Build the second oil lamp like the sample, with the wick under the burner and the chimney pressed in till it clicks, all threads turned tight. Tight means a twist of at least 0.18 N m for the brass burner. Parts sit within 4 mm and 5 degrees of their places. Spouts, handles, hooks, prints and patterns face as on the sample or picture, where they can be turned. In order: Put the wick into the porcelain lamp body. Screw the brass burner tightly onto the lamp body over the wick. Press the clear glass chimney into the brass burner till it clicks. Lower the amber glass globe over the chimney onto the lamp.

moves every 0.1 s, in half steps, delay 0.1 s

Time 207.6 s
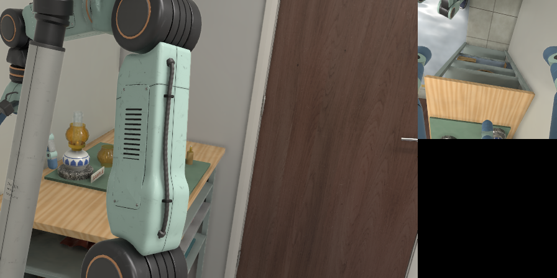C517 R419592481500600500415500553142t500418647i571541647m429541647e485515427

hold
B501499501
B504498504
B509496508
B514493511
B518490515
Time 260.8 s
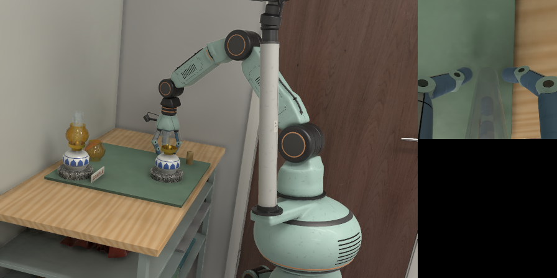C517 R478653688500600500574500567042t500471646i525514647m475514647e537540648

Rt500504500i496497500m505498500
Rt500504500i496498500m505498500
Rt500504500i495498500m505497500
Rt500504500i495498500m504497500
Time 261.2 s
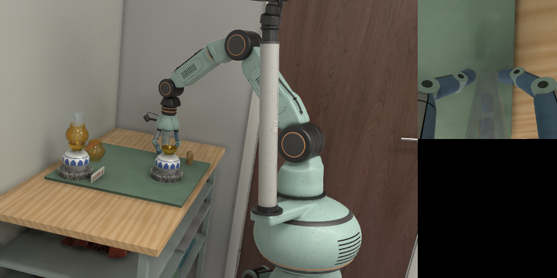C517 R478653688500600500574500567032t500475646i520512647m480512647e537540648

Rt500504500i496498500m500499500
Rt500504500i500500499m500500499
Rt500505498i492495496m509495496
Rt500509496i486492493m516491492
Rt500510495i484491492m517490492
Ri485492493
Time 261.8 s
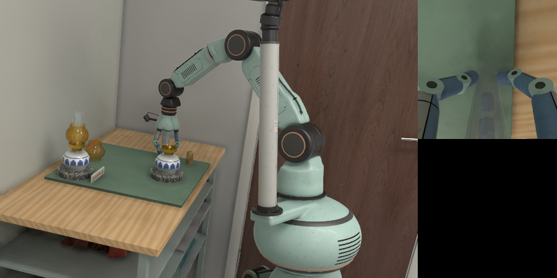C517 R478653688500600500574500567026t500479646i518510646m482511647e537540648

hold
hold
R500476500500510500500
R499450496500520500500
R502432476500522500500
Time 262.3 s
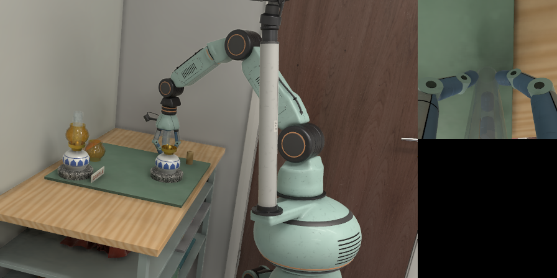C517 R478651688500600500576500565026t500479646i517510646m482511646e537539648

R507426454500522500500t500511495i485493492
R509428437500524500500t500513494i483491491m518489491
R510432424499524498500t500514493i481490489m520488489
R510440419499524498500t500515493i480490489m521488488
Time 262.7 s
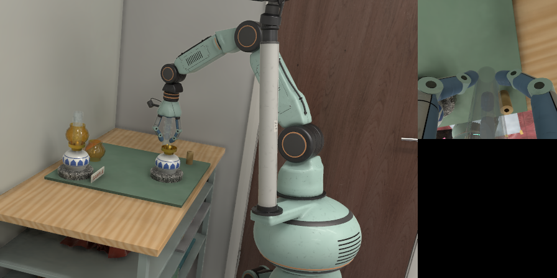C517 R480634676499600500588500548025t500479646i517510646m482511647e547528638

R512446417500524500500
R513448412500524500500
R511454410499522498500
R510460411499522498500
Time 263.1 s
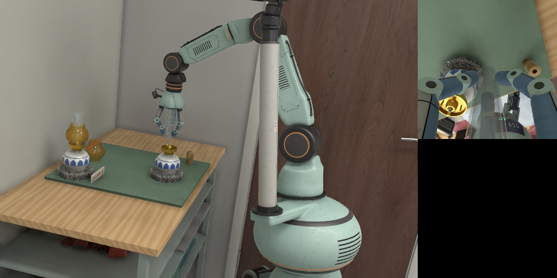C517 R482623660499600501594500533025t500479646i517510646m482511647e554522630

R511470416499524498500
R510490434497524500500
R507506457497522500500
R503508480
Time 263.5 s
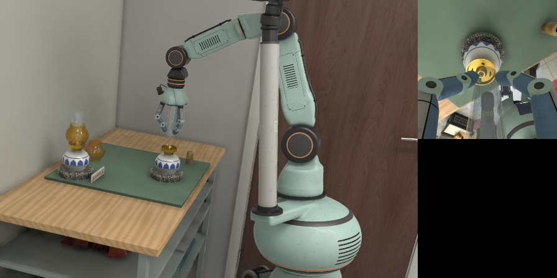C517 R485617642500600501599500516025t500479646i517510646m482511647e561518625

R499504493500504500500
hold
hold
hold
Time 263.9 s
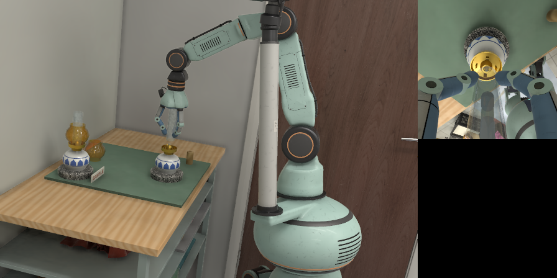C517 R485619640500600500599500510025t500479646i517510646m482511647e561518624

R500504500
R500508500
R500510500
R498510501
R497510500
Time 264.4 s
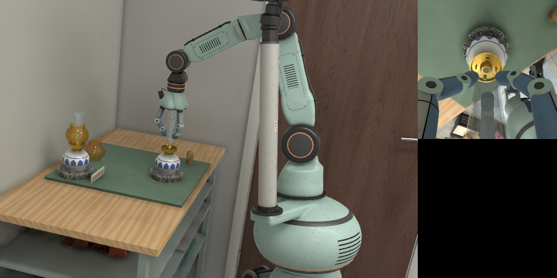C517 R485620640500600500599500510025t500479646i517510646m482511647e560518624

R499510498
R502512499
R500512500
R500510500
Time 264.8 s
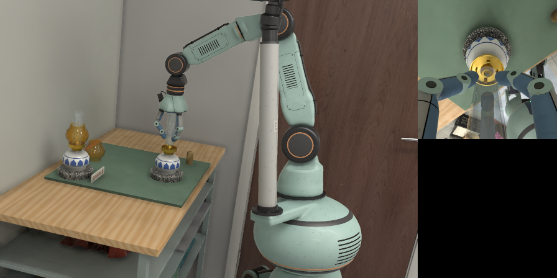C517 R485623640500600500599500510025t500479646i517510646m482511647e559519625

R500510500
R500510500
R500510500
R500510500
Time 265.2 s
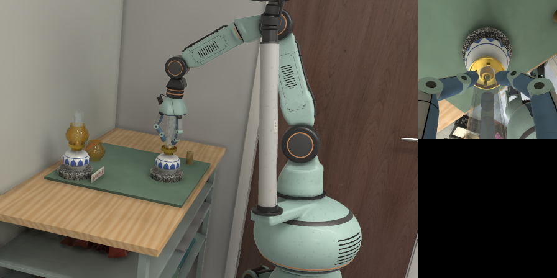C517 R485625640500600500599500510025t500479646i517510646m482511647e558519625

R500510500
R500510500
R502512499
R500514500i480491489m520487488
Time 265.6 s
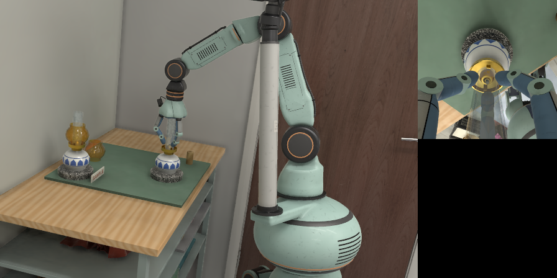C517 R485627640500600500599500510025t500479646i517510646m482511646e557519625

R500518500
R502522499
R502526499i481489490m521488489
R498500501500500500500
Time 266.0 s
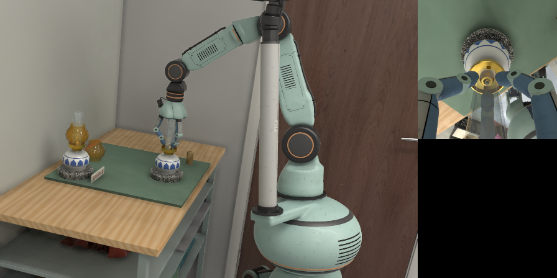C517 R485628640499600500599501510025t500479645i517510645m482511646e557520625

R500498500
hold
hold
hold
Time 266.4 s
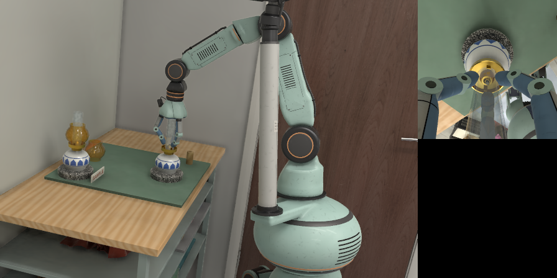C517 R485628640499600500599501510025t500479645i517510646m482511646e557519625

hold
R500504500499500498500
R500502500
R500500500
R500498500
hold
R500498500
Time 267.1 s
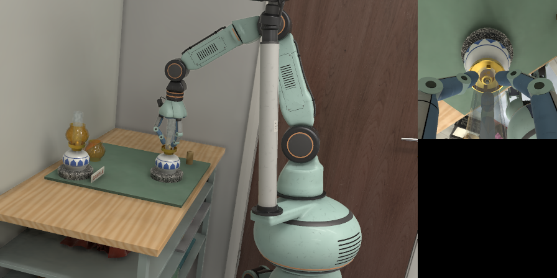C517 R485627640500600500599500510025t500479646i517510646m482511646e557519625

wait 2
R500500500t500507497i489494495m511493495
Rt500500499i499500500m501500500
Rt500498500i502501500m498501500
Rt500496500i503502500m497502500
Rt500490500i510506499m490506499
Rt500490501i511506500m490506500
Rt500494501i508505500m493504500
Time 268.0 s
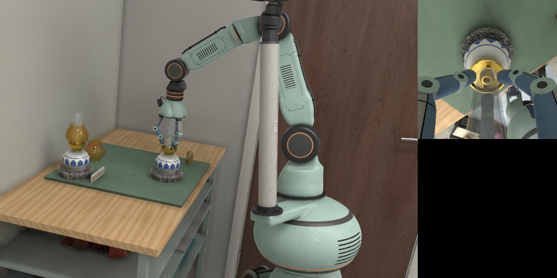C517 R485627640500600500599500510035t500473646i521512646m478513647e557519625

hold
hold
hold
R500498500
R500488500e502488499
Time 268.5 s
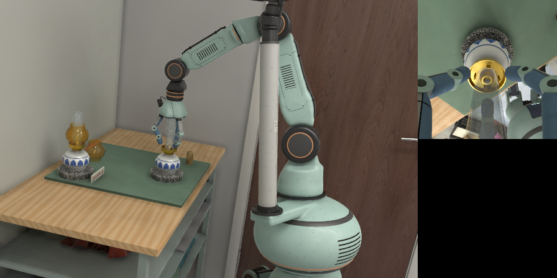C517 R485627640500600500599500510051t500467647i529517646m471517647e557519625

R500474500e500472497
R500460500e500460497
R500454500e503458498
R498450501e505458496
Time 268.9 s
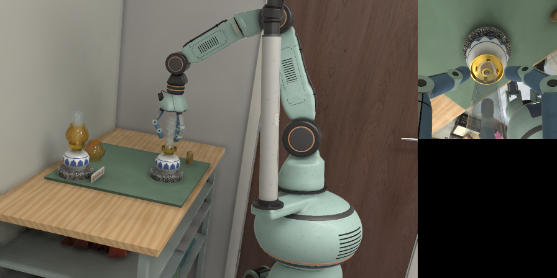C517 R485620640500600500599500510051t500467647i529517646m471517647e557514625

R498456501e502460499
R501458502e502460499
R501456502e502458499
R498458501e499458498
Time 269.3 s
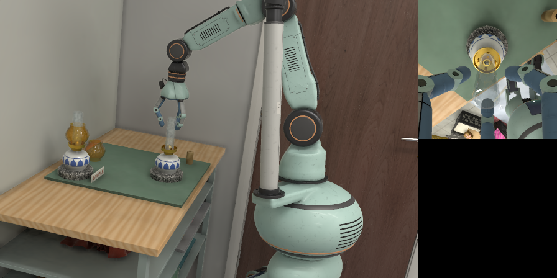C517 R485610640500600500599500510051t500467647i529517646m471517647e558505624

R498462501e497458500
R498460501e497456500
R500460500e497454500
R500460500e497454500
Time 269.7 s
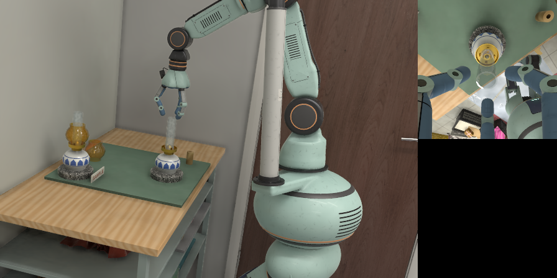C517 R484601640500600500599500510051t500467647i529517646m471517647e558496624

R500460500e496452498
R500468500e492452499
R502478499e487454500
Re490472500
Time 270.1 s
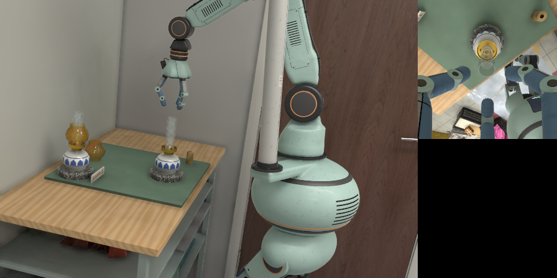C517 R484593640500600500599500510051t500467647i529517646m471517647e556486624

R502502499
hold
hold
hold
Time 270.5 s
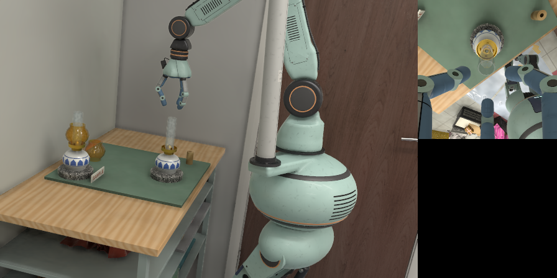C517 R485593639500600500599500510051t500467647i529517646m471517647e555482624

R473504511t500497500i502501500m498501500
R447514516t500488500i509505500m490505500
R426526522i509505500
R412534527m493504500
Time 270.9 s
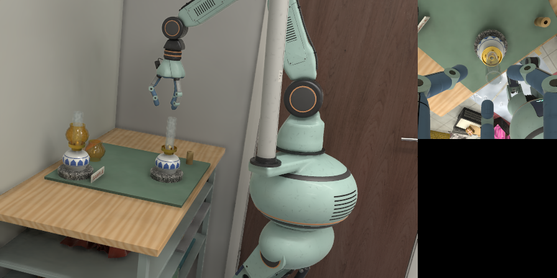C517 R477595642500600500599500511062t500461647i533519646m466519647e550484625

R405540531
R404544529
R406544529
R406546529
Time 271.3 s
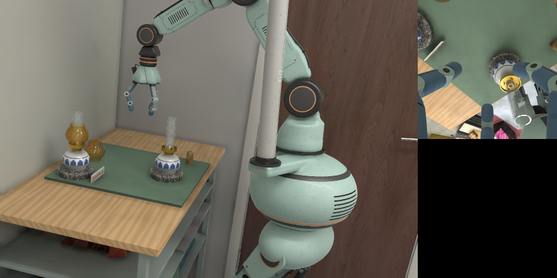C517 R457604648501600499599499511072t500456647i538522646m462522647e531496630

R406550529
R408550528
R408554528
R410556527
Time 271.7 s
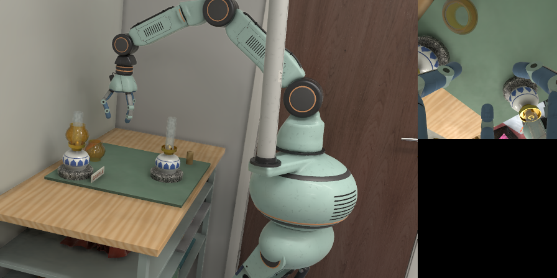C517 R437615654501600499599499511072t500456647i538522646m462522647e514514634

R412560527
R423562524501500502500
R442558517
R465548510
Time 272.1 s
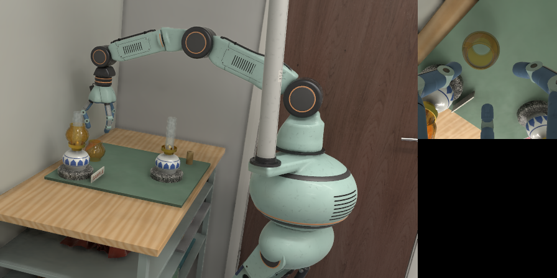C517 R419628660501600500599499510072t500456647i538522646m462522647e500541637

R482528506
hold
hold
hold
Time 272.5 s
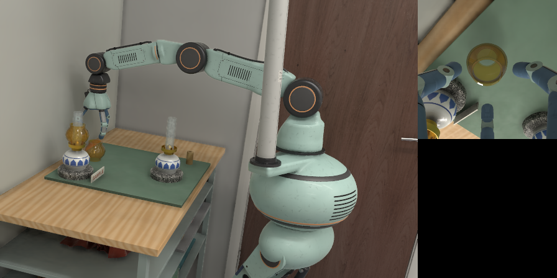C517 R416633661500600500599500510072t500456647i538522646m462522647e497553637

R499520498t500501500i499500500m501499500
R499538498t500506499i494496499m507496499
R500544500t500501500i499500500m501500500
R498534501t500507499i491495499m509495499
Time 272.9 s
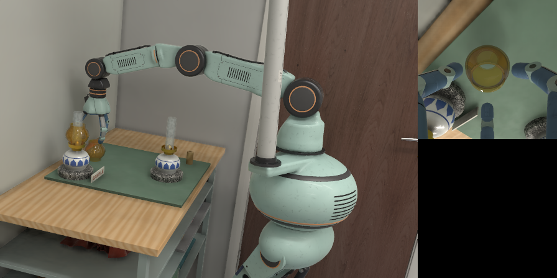C517 R416638661500600500599500511066t500459646i535520646m465520646e497556637

R500522500t500499500i502501500m498501500
Ri502501500
Ri504502501
Rt500504501i497498501m504498501
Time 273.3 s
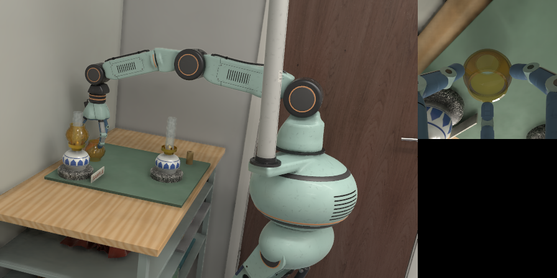C517 R416642661500600500599500510066t500459646i535520646m465520646e496559637

Rt500504500m504498500
Rt500505500m504498500
Rt500505500i496497500m504497500
Rt500505500i496497500m504497500
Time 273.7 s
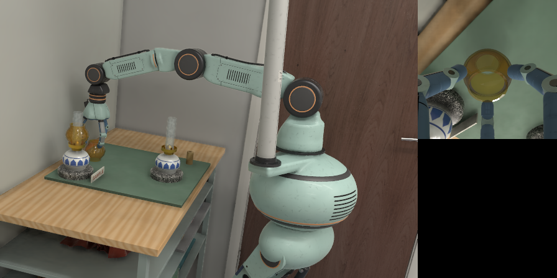C517 R416642661500600500599500510056t500464647i531518647m469518646e496559637

Rt500505500i495497500m504498500
Rt500505500i495498500m504498500
Rt500505500i495498500m504498500
Rt500503499i495498499m504498499
Rt500509497i488492495m512493495
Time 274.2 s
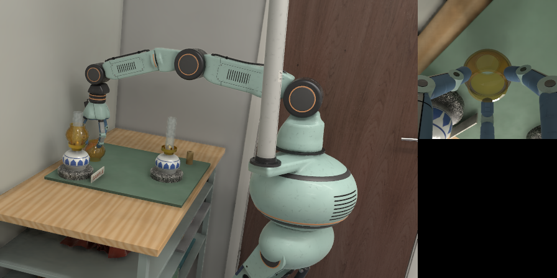C517 R415642661500600500599500510048t500469647i527516647m472516647e496559637

Rt500515494i481488491m520489491
Rt500516494i479487490m521488491
Ri480488491
hold
Ri480489491
hold
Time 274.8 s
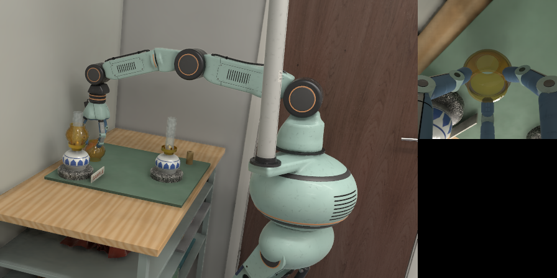C517 R415642661500600500599500510045t500470646i526515646m474516646e496559637

hold
R503476500
R509450498
R528430491
R549422485
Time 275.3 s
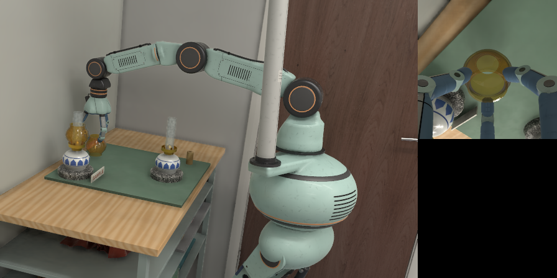C517 R417635660500600500599500510045t500470646i526515646m474516646e497553637

R561418481
R565424480
R568428480
R571428478
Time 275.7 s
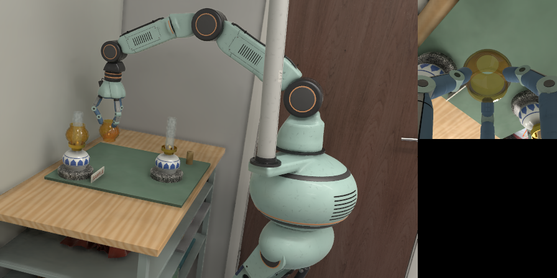C517 R431618656499600500599500511045t500470646i526515646m474516646e507526636

R571430478
R574430478
R577432478
R576436477m519487491
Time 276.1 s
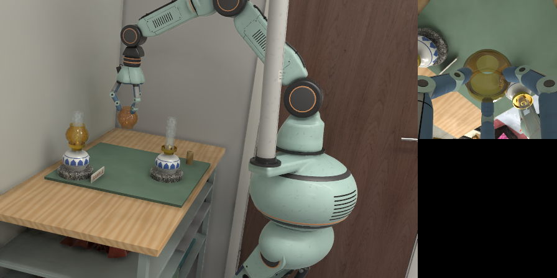C517 R447603651499600500599501511045t500470646i526515646m474516646e521505632

R578436477
R580438476
R580442476
R580446476
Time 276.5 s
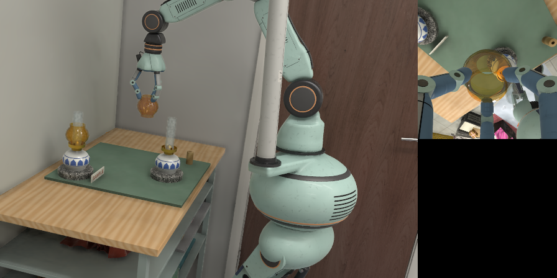C517 R464590646499600500599501511045t500470646i526515646m473515646e538491628

R580456476
R574470478
R555494483
R534516489
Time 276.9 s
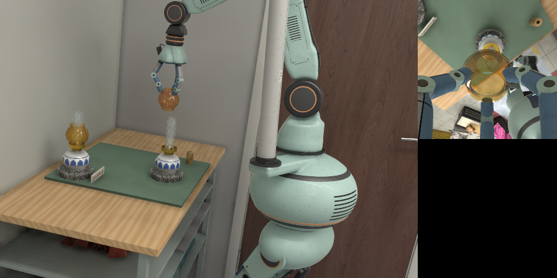C517 R481582641499600500599501511045t500470646i526515646m473515646e556482624

R516516495
hold
hold
hold
R498522501
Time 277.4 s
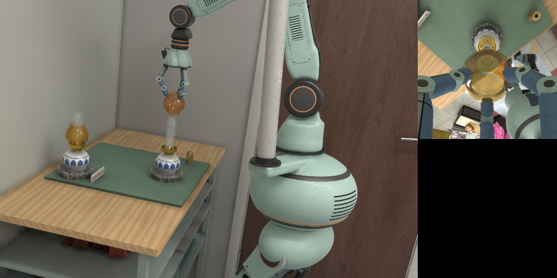C517 R485584640500600500599500511045t500470646i526515646m473515646e559481623

R498546501
R497562500
R499570498
R500574500
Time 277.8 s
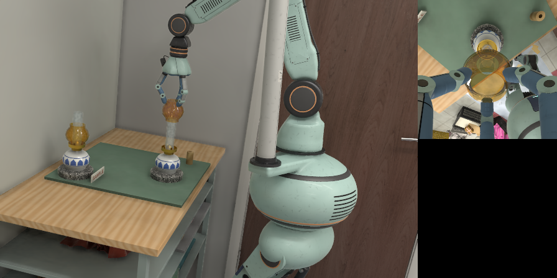C517 R484595640500600500599500510045t500470646i526515646m473515646e552483625

R503572500
R500562500
R500552500
R500536500
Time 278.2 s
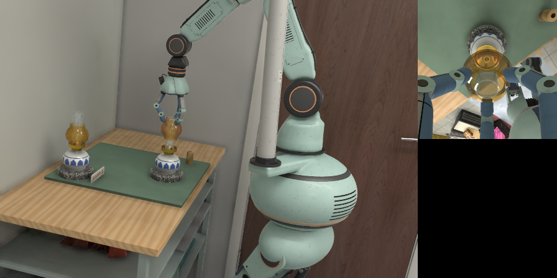C517 R484609640501600500599500511045t500470646i526515646m473515646e545487627

R502526499
R502520499
R501518502
R500510500t500516494i481488492m520489492
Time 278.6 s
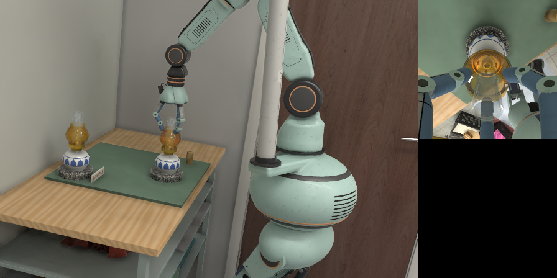C517 R484616640500600500599500511045t500470646i526515646m473515646e541489628

R500502500
R500500500
hold
hold
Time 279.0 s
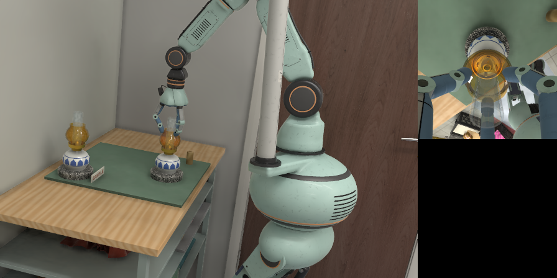C517 R484617640500600500599500511045t500470646i526515646m474516646e540490628

R500502500
R500504500
R500500500
hold
Rm519487491
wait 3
Rt500514495i483490493m517489493
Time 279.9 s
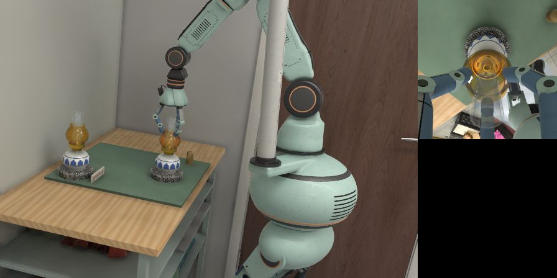C517 R484617640500600500599500511045t500470646i526515646m473515646e540490628

Rt500506498i493496498m507495498
Rt500499500i501500500m499500500
Rt500497500i502501500m498501500
Rt500496500i504502500m496502500
Rt500490500i509505500m491505500
Ri508505500m493505500
Rt500494500m495503500
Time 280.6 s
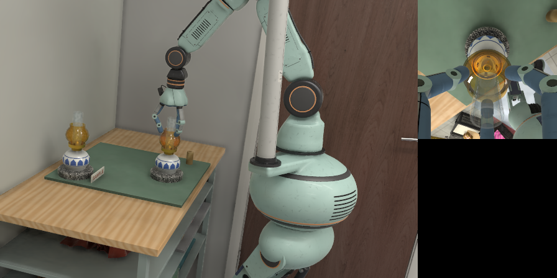C517 R484617640500600500599500511056t500464646i531517647m469518646e540490628

hold
hold
R500498500
R500478500
R500452500t500496500i503502500m497502500
